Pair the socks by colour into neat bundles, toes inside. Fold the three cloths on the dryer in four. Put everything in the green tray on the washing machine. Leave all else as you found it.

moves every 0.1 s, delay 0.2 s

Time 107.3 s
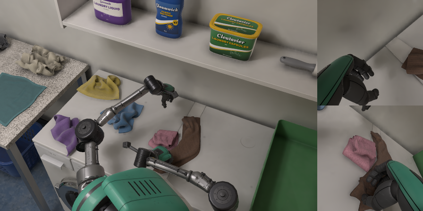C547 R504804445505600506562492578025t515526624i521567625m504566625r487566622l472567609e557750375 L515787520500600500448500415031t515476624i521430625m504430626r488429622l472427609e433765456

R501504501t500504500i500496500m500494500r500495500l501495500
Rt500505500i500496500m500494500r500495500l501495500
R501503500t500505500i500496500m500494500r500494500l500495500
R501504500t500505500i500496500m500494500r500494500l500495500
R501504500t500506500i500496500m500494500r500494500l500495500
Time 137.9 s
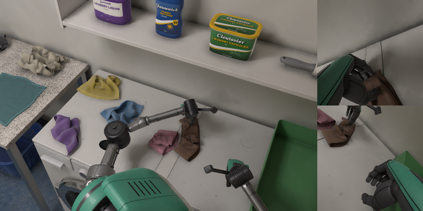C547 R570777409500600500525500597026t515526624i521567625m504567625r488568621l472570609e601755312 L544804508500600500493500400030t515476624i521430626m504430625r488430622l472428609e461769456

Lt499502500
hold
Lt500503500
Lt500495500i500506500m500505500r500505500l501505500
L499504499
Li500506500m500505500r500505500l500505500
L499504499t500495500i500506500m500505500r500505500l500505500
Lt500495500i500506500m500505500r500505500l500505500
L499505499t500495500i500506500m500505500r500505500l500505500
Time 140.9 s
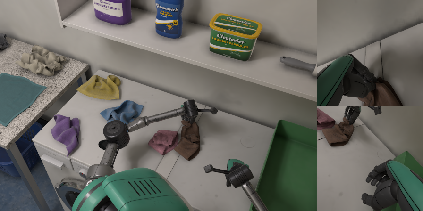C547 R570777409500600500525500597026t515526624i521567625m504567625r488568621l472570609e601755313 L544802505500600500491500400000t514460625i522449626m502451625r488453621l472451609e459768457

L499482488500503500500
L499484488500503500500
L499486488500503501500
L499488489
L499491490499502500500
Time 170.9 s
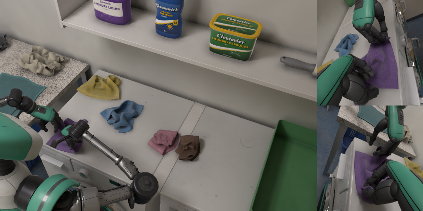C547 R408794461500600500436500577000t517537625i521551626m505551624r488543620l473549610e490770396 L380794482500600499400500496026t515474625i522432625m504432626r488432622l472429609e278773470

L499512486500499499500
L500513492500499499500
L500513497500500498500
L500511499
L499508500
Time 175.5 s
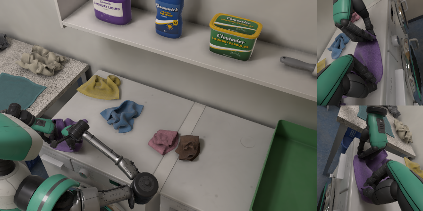C547 R408794461500600500436500577000t517537625i521551626m505551624r488543620l473549610e490770396 L380804474504600500400504493000t515462625i521449626m507448627r488453622l472451609e272772465

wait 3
L499501500
L499498501500500501500
L498494502500499502500
L498489504
L498486504500499501500
L498484504500499502500
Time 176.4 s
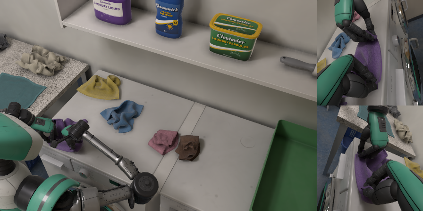C547 R408794461500600500436500577000t517537625i521551626m505551624r488543620l473549610e490770396 L379802475502600500400502492000t515462625i521449626m506448627r488453622l472451609e272771465

L498485504
L498487504500499502500
L498490503
L499493502
L499496501
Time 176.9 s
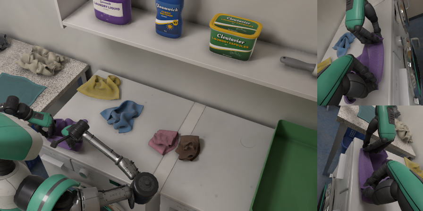C547 R408794461500600500436500577000t517537625i521551626m505551624r488543620l473549610e490770396 L378795477500600500400500491000t515462625i521449626m506448627r488453622l472451609e274771467

Lm499516492
hold
L500500500
hold
hold
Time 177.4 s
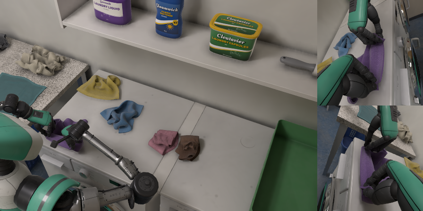C547 R408794461500600500436500577000t517537625i521551626m505551624r488543620l473549610e490770396 L378794478500600500400500490000t515462625i521449626m504450626r488453622l472451609e274771468

R502496501 L502496501500499500500
R503491504500501500500 L503491503
R506485507500502500500 L505485506500499500500
R508481509500502500500 L507481508500499500500
R509475511500502500500 L508476510500498500500
R509472512500503500500 L509473510
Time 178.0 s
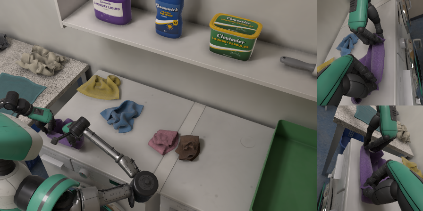C547 R410789463500600500438500578000t517537625i521551626m505551624r488543620l473549610e490767397 L380789480500600500401500489000t515462625i521449626m504450626r488453622l472451609e278772471

R509470511500503500500 L508471510500498500500
R509471510500503500500m500490495 L508471509
R508470509e498484508 L507470508500499500500
R507469508500502500500e498483508 L506470507500499500500
R506469506 L505469506
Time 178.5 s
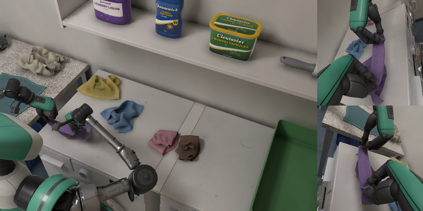C547 R414776469500600500441500581000t517537625i521551626m505551624r488544620l473549610e489763400 L384776484500600500401500486000t515462625i521449626m503450627r488453622l472451609e287772478

R505469506500502500500 L505469505500499500500
R505469506 L505468505
R505468505 L505468505
R505468504501501500500 L504468504
R504468504 L504468503500499500500
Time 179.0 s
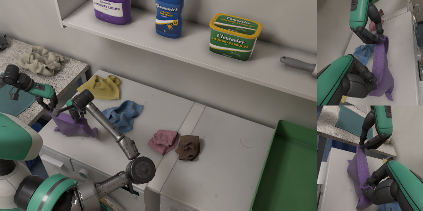C547 R417761472500600500443500582000t517537625i521551626m505551624r488544620l473549610e487755405 L387760487499600500401499485000t515462625i521449626m503450627r488453622l472451609e297766484

R503470503500501500500 L503471502
R502474502 L502474501
R502480501 L501480501
R501485500 L501486501
R500492500 L500493500
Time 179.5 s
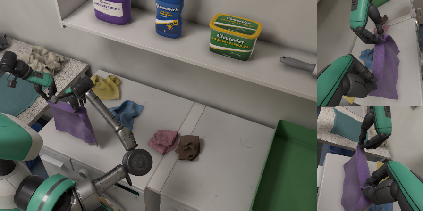C547 R419746474500600500444500583000t517537625i521551626m505551624r488544620l473549610e484748409 L388746489499600500401499484000t515462625i521449626m503450627r488453622l472451609e306758488

R500497500
hold
hold
hold
hold
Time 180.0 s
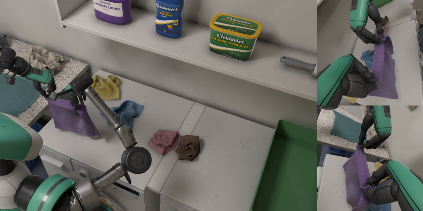C547 R419743474500600500444500583000t517537625i521551626m505551624r488544620l473549610e483745410 L388743489499600500401499484000t515462625i521449626m503450627r488453622l472451609e307756488

hold
hold
hold
hold
hold
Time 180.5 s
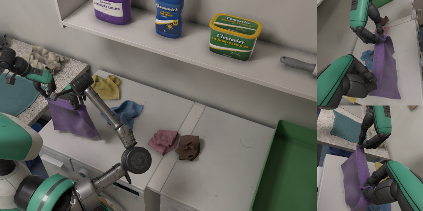C547 R419743474500600500444500583000t517537625i521551626m505551624r488544620l473549610e483746410 L388743489499600500401499484000t515462625i521448626m503450627r488453622l472451609e307756488

hold
hold
hold
hold
hold
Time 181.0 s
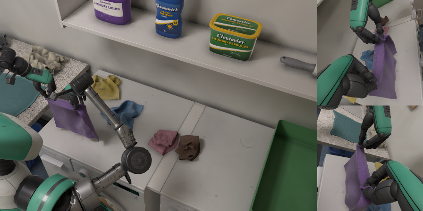C547 R419743474500600500444500583000t517537625i521551626m505551624r488544620l473549610e483746410 L388743489499600500401499484000t515462625i521448626m503450627r488453622l472451609e307756488

hold
hold
hold
hold
hold
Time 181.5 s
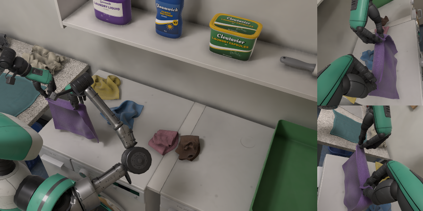C547 R419743474500600500444500583000t517537625i521551626m505551624r488544620l473549610e483746410 L388743489499600500401499484000t515462625i521448626m503450627r488453622l472451609e307756488

hold
hold
hold
hold
hold
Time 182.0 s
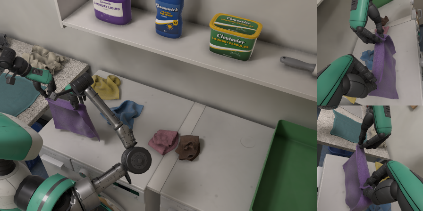C547 R419743474500600500444500583000t517537625i521551626m505551624r488544620l473549610e483746410 L388743489499600500401499484000t515462625i521448626m503450627r488453622l472451609e307756488

hold
hold
hold
hold
hold
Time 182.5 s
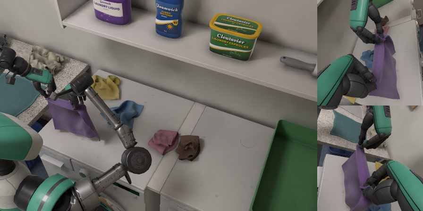C547 R419743474500600500444500583000t517537625i521551626m505551624r488544620l473549610e483746410 L388743489499600500401499484000t515462625i521448626m503450627r488453622l472451609e307756488

hold
hold
R496500496 L496499495
R492500491500501500500 L492500491
R487501488e501496498 L488501488500500499500
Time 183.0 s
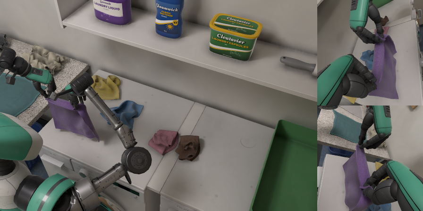C547 R419743474500600500444500583000t517537625i521551626m505551624r488544620l473549610e483746410 L388743489499600500401499484000t515462625i521448626m503450627r488453622l472451609e307756488

R485503489 L486504489
R487510496 L487510495e482506494
R491516504 L491516504
R496522510 L496521510500501500500
R500525513 L500525513
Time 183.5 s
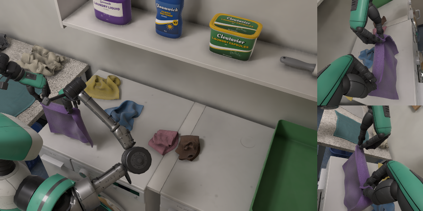C547 R413746470500600500445500583000t517537625i521551626m505552624r488544620l473549610e484745410 L383746485500600500401500484000t515462625i521448626m503450627r488453622l472451609e302758487

R504525514 L503525515
R506523515 L505523515
R507522516 L507521516
R508521518 L508521517
R508522518 L508521518
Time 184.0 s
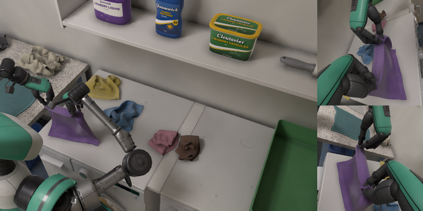C547 R414758477500600500445500583000t517537625i521551626m505551624r488544620l473549610e484751410 L383758492500600499401500485000t515462625i521448626m503450627r488453622l472451609e296764484

R508521518 L508521518
R508521516 L508521517
R509522516 L508521516501499500500
R508522515 L508522516
R508522516 L508521516
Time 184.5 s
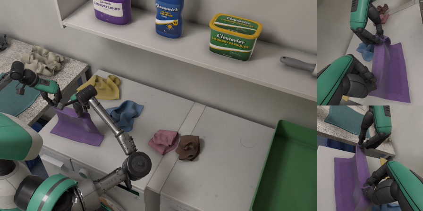C547 R418770487500600500445500583000t517537625i521551626m505551624r488544620l473549610e483758411 L388770502500600499401500485000t515462625i521448626m503450627r488453622l472451609e297770483

R508522515 L507522516
R508522515 L507522515
R508522515e499506500 L507522515
R507523514 L508522514
R507523514 L507523514
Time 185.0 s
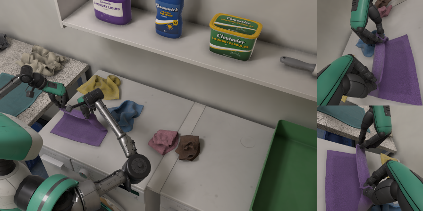C547 R421780494500600500445500583000t517537625i521551626m505551624r488544620l473549610e482762411 L391780509500600500401500485000t515462625i521448626m503450627r488453622l472451609e298773483

R507524513 L506524513
R506522511 L506522511
R505519509 L505519510i497525488
R504514507 L503514507
R503510505 L502509505t506459477
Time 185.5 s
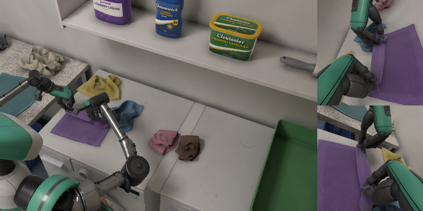C547 R425792500499600500445500583000t517537625i521551626m505551624r488544620l473549610e481767412 L395792515500600500401500485000t515462625i521448626m503450626r488453622l472451609e301778482

R501505502 L501504502
Lt505458477
L500500500
hold
hold
hold
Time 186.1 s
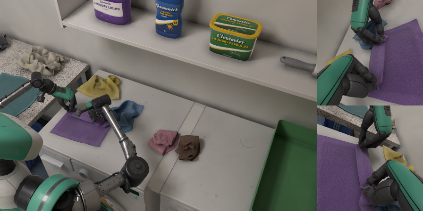C547 R426796502500600500445500583000t517537625i521551626m505551624r488544620l473549610e480768412 L395796517500600500401500485000t515462625i522449626m504451626r488453622l472451609e302779482

Rt502531485i498484492m500495497r500504501l499504500 Lt504467484i497516493m501507495r499496500l499496501
Rt500508496i500505500m499508500r499517503l498514501 Lt501491495i499499498m500492498r499489500l498489501
Rt498489499i499517500m499516500r498529503l499522500 Lt499514500i498483500m500483500r499480501l499479500
Rt497483500i499520500r500521501l501519500 Lt498520501i496480500m501479501r500479501l500482500
Rt498481501i498517499m500514501r501509499l501511499 Lt500522501i497481499m501484500r501487499l501490499
Rt500491501i499507499m500507501r501504499l501505499 Lt500509500i499492500r501494499l502494499
Li499498500
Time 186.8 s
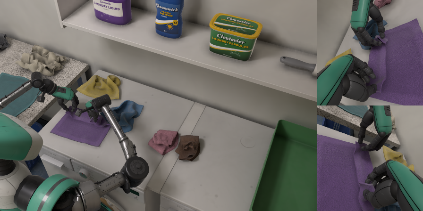C547 R426796502500600500445500583026t515526624i522569626m504567625r487570623l472571610e480768412 L396796517500600500401500485027t515474625i522432626m504432626r487431623l471430610e302779482

Ri500499500 Lt500499500i500501500
Rt500501500 Lr500499500l500499500
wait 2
R501495501t500504500i500497500m500496500r500496500l500496500 L500495500t500495500i500504500m500504500r500504500l500504500
R502489501500501499500i500496500 L500491501500499500500
R504483501501502499500t500501500i501500500m500499500 L499485502m500504500
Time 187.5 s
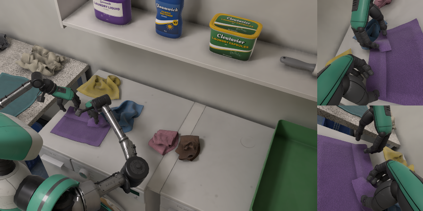C547 R426796502500600500445500583035t515522624i521572625m504572625r488572622l473574609e480768412 L396796517500600500401500485036t515479624i521428625m504427625r487428622l473426609e302779482

R504481499501502499500t501510498i500496499m500498499 L498483502500498500500t501492498i500504499m500501500
R506485495500503500500t500501500i500499500m500499500 L497485499500497500500t499500500i500501500m499501500
R507489489500503500500t500505499i500497500m500498500 L495489494500496500500t500502500
R508494480500504500500t501512497i500493499m500495499 L491492485500495500500e485495496
R507495473500504500500t499497500i500500501m500501500 L487495477500494500500
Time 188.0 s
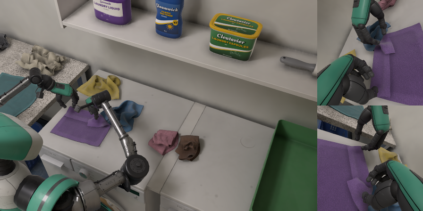C547 R428789501501600500448500585024t516529624i521568625m504568625r488569622l473571609e482765411 L395789518500600500402500481024t515472624i521433625m504432625r488431622l473430609e302777483

R505497470500504500500i500502501m500502501 L485497473500495500500
R503499471500504500500t499491502m500502501 L485499473500496500500
R503502474499504500500 L486501476499497500500
R502505477499503500500e510499480 L487505478499497500500
R501509478500503500500 L488509479500497500500
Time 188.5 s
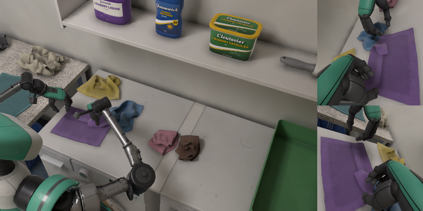C547 R431787490501600501453499589025t515527624i521567626m504568626r488569622l473571609e487766402 L389787507501600501404501473027t515474624i521432625m504432625r488431622l473430609e293775479

R500512479500503500500 L488511479500498500500
R500513481500503501500 L489513480500498500500
R499513484501502501500 L491513483
R499511488 L494511488500499499500
R498508492 L496508492
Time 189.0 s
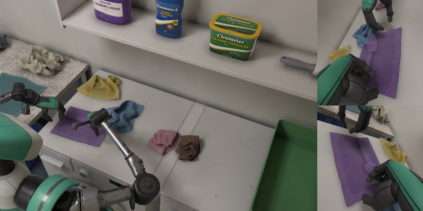C547 R431792479500600501459499591026t515526624i521567626m504568626r488569622l473571609e492766392 L383791497501600501405501469027t515474624i521432625m504432625r488431622l473430609e282775473

L497505495
hold
R500500500 L500500500
hold
hold
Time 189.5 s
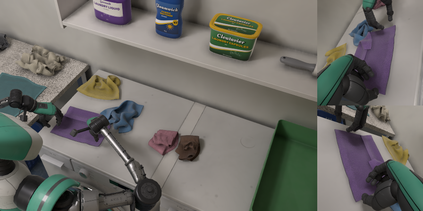C547 R431795475500600502459498591026t515526624i521567626m504568626r488569622l473571609e493768388 L381795493502600501405502468027t515474624i521432625m504432625r488431622l473430609e278773470

R500502500500501500500 L500502500
R501504500 L500505500
R501508500 L501508500
R501511500501500500500 L501510500
R501513500501500501500 L502512500500500499500
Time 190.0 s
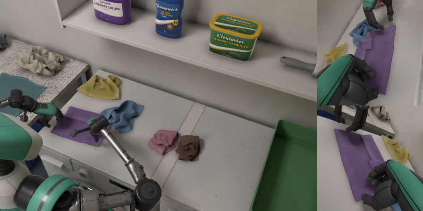C547 R431796475500600502460498592026t515526624i521567626m504568626r488569622l473571609e493768388 L381796493502600501405502468027t515474624i521432625m504432625r488431622l473430609e278774470

R501512500 L501512500
R501509500 L501509500
R501507500 L501506500
L501503500
hold
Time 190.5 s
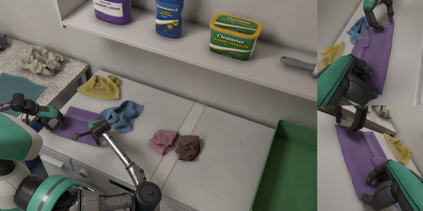C547 R431802475499600503460497592026t515526624i521567626m504568626r488569622l473571609e493770386 L381802493503600500405503468027t515474624i521432625m504432625r488431622l473430609e277775468

R499499500501500500500
hold
R500500499
hold
hold
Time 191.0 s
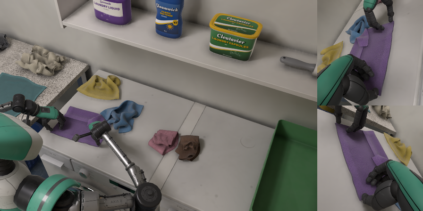C547 R431802475499600503460496592026t515526624i521567626m504568626r488569622l473571609e493771385 L382802493503600501405503468027t515474624i521432625m504432625r488431622l473430609e277775468

L500500500
R499502500 L500503500
R499506500 L500506500
R500508500 L500508500
R500507500 L500507500
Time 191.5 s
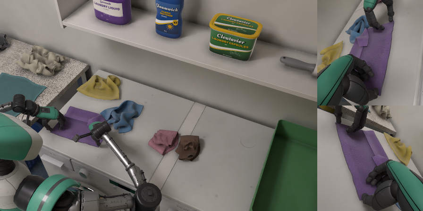C547 R431803475499600503460496592026t515526624i521567626m504568626r488569622l473571609e493771385 L382803493503600501405503468027t515474624i521432625m504432625r488431622l473430609e277776468

R501507500m500501500 L500506500
R501505500 L500505500500500500500m501500501
Lt500500501
R500504501 L500504501t500498500i500501500r500504500l500504500
Rt501499501 Lt501493499i500504499m500502499r500506500l500506500
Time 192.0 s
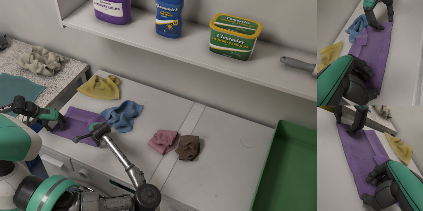C547 R431804475499600504460496592026t514526624i521568626m504568625r488569622l473571609e492771385 L382804493503600501405503468026t515474624i521432625m504432625r488431622l473430609e277776468

R501503501 L500503501t501491498i500506499r500506500
Lt501495499i500503499l500503500
Ri500501499 Lt500500501i500501500l500502500
Rt501499500 Lt500503501m500500501r500501500
hold
Lr500502500l500501500
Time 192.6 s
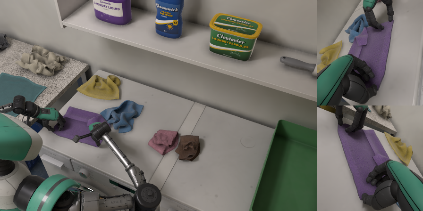C547 R431804475499600503460496592026t515526625i521568625m504568625r488569622l473571609e492771385 L382804493503600501405503468016t516467623i521436625m504434624r488438622l473436609e277776468

R500503500i500500501 Lt500503501
Lt500504501l500501500
Rt500504500i500497500m500495500r500494500l500495500 Lt500496499i500503499m500502499
Ri500495500 L500503500t501483494i500510497m500505498
Rt500505500i500495500m500495500r500494500l500495500 Lt503471487i499517494m500509497
Rt500504500i500495500m500495500r500494500l500495500 L500503500t504472486i499516494m500509497l500501500
Rt500504500i500494500m500495500r500494500l500495500 Lt503482491i500512496m500508498r500502500l500502500
Rt500504500i500494500m500494500r500494499l500495500 L500502500i500514495r500502500l500503500
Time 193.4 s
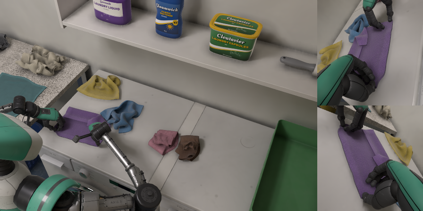C547 R431804475499600504460496592019t515529624i521564626m504563625r488562622l473565609e492771385 L382805493503600501405503468000t515451617i520444622m504441623r488441622l473438609e276776468

R501504500t500504500i500494500m500494500r500494499l500495500 Lt504485492i499515494m500505499r500503500l500504500
R500500500t501505500i500493500m500494500r500495500l500495500 L500500500t500513507i499498502m500498503r500504500
Rt501505500i500493499m500494499r500496500l500495500 Lt500511507i500499502m500500503r500505500l500505500
Rt500505500i500492499m500494499r500495500l500495500 Lt500508506i501500502m500501502r500505500l500505500
Rt500505500i500493499m500494500r500495500l500495500 Lt500501502i501503501m500503501r500506500l500505500
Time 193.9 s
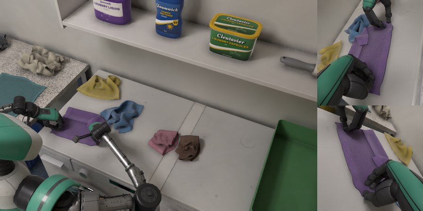C547 R431804475499600504460496592007t515534624i521557626m504556626r488553621l473558609e492771385 L382805493503600501405504468000t515451619i520444624m504445623r488444622l473442609e276776468

R501501500t500506499i500493498m500494499r500496500l500495500 Lt500498501i500504500m500504500r500506500l500505500
Rt500508499m500493499l500496500 Lt500497501i500505500m500505500l500504500
R501501500t500509498m500496498 L500502501t500496500i500506499m500506499
R501499500t502522492i499492497m501492496 L500500501i500507499m500506500
R500496501t504536482i498485492m501487493 L500497501t501490496i499508497m500505498
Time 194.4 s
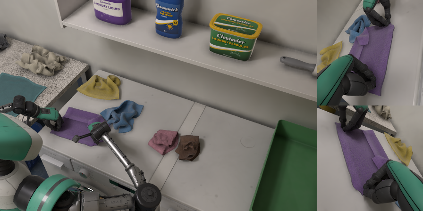C547 R431804475499600504460496592000t515538625i521546624m504552627r488547622l472550609e492771385 L382804493504600501405504468000t515457625i521446626m504447626r487452622l473450609e277776468

R499492501499501500500t506541477i497481490m501486492 L501493501t503474490i498516494m501508496
R498489501t507536479 L501489500500500501500t505461480i497522490m501511494
R498486500499501499500i497479489m503489494 L502485500t506458477i497523489m501511494
R498485500499501499500 L503484500499500501500t507460477i496523488m501512493
R498484501i497480489 L503483501499500501500m502512494
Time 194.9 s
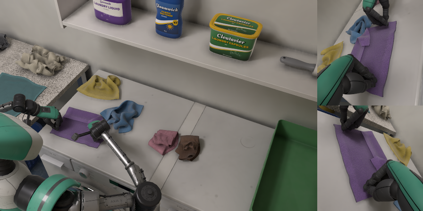C547 R431801476499600503461497592000t513547623i521547624m505550626r488547622l473549609e492771386 L382802493503600501405503468000t514454625i522450625m504451625r488453622l473451609e278776469

R498485501499501500500t503495502i500505501m502502499r500504500l500504500 L502485501t502505501i499499500m500499500r500496500l500496500
R498486501498501500500m502502500 L502486501500500501500i499500500
R498489501t504502500i499500500m502499499 L502488501
R499491501t505520490i499488495m501493496 L501491500500500501500t501498499i499505498m500501499
R499495500t504513494i500492497m501495497 L501494500t501498499i500504498
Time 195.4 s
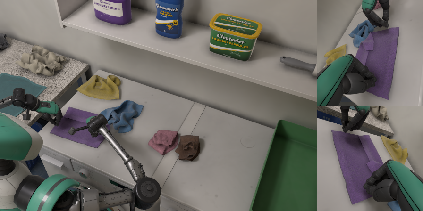C547 R430794476500600501462499593000t512546623i521550625m503551626r488550621l473552609e492768390 L383794494501600500405501468000t514455625i521447626m504450626r488450622l473448609e282776472

R500497499t502502499i499498499m500498499
Rt501495501i498502501m500499500 L500499500t501498499i500503499
Rt501497501i499501501 Lt501499499m500500499
R500500500t501498500 Li499503499
R500500500500501500500t501498500i501500500m500500499
